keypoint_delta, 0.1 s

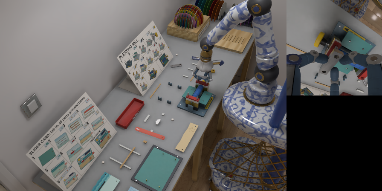R 246 1154 1165, 0 100 -1, -52 -1 -85, 25, tips 0 -22 132, 17 10 131, -17 10 131. Base. Camera 1290, -7 73 68, 100 9 0

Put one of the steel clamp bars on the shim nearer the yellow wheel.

R508501498474499488490498514t500503498i499498499m501498499 B500500500
